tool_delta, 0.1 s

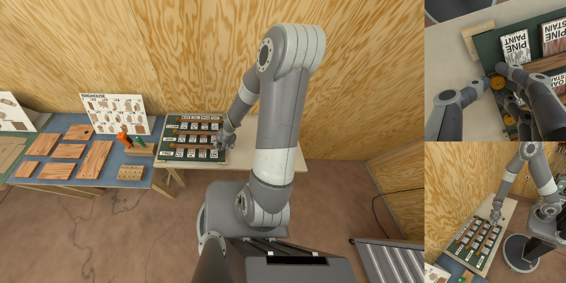R 71 809 434, -8 100 3, -93 -9 36, 25, tips 0 -21 176, 30 9 178, 0 28 179, -30 8 178. Base. Camera 879, 0 87 50, 100 0 0

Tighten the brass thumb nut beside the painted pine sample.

R500500500500500500481t500519492i500494496m500489496r500494496 B500500500
